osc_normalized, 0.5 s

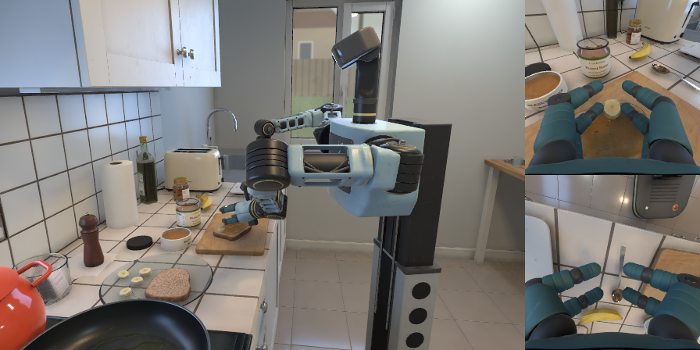R 282 -419 113, 0 0 -100, 0 100 0, 24, tips 19 -20 109, 19 20 109, -19 20 109, -19 -20 109. L 432 -172 79, 63 -70 -34, -75 -67 0, 24, tips 19 20 131, 19 -20 131, -19 -21 131, -19 20 131. Base. Camera 428 892 489, -10 -96 -25, -99 11 0

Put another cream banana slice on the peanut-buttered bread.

[0.000, 0.000, 0.000, 0.000, 0.000, 0.000, 0.57, 0.000, 0.000, 0.000, 0.000, 0.000, 0.000, 0.000, 0.000, 0.000, 0.000, 0.000, 0.000, -0.019, -0.015, -0.087, 0.000, -0.008, -0.015, 0.56, 0.000, 0.000, 0.000, 0.000, 0.000, 0.000, 0.000, 0.000, 0.000, 0.000, 0.000, 0.000, 0.000, 0.000, 0.000]
